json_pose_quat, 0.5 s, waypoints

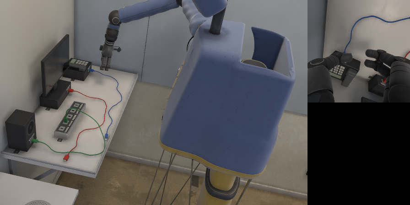R 717 -701 120, 19 -6 -98, -43 89 -14, 32, tips 0 -28 159, 15 26 160, -15 26 160. Base. Camera 27 1228 1289, 14 -81 -57, -96 -25 13
{"arm": {"position": [0.717, -0.701, 0.120], "rotation": [0.089, -0.226, 0.969, -0.049], "gripper": 0.032, "thumb": [0.000, -0.028, 0.159], "index": [0.015, 0.026, 0.160], "middle": [-0.015, 0.026, 0.160]}, "base": [0.000, 0.000, 0.000]}

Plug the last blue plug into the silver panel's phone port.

{"arm": {"position": [0.632, -0.515, 0.123], "rotation": [0.095, -0.434, 0.893, -0.067], "thumb": [0.000, -0.029, 0.158]}, "base": [0.000, 0.000, -0.001]}
